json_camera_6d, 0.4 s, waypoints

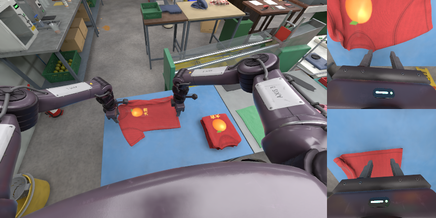R 90 13 813, 0 55 83, 13 83 -55, 50. L -292 53 788, -1 55 83, 12 83 -55, 50. Base. Camera 772, 0 -55 -83
{"right": {"position": [0.090, 0.013, 0.813], "rotation": [0.992, -0.105, 0.070, 0.126, 0.825, -0.550], "gripper": 0.050}, "left": {"position": [-0.292, 0.053, 0.788], "rotation": [0.993, -0.097, 0.071, 0.120, 0.828, -0.547], "gripper": 0.050}, "base": [0.000, 0.000, 0.000]}

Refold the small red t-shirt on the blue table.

{"right": {"position": [0.092, 0.055, 0.872], "rotation": [0.993, -0.098, 0.066, 0.118, 0.825, -0.553], "gripper": 0.050}, "left": {"position": [-0.286, 0.090, 0.850], "rotation": [0.994, -0.091, 0.065, 0.112, 0.828, -0.550], "gripper": 0.050}, "base": [0.000, 0.000, 0.000]}
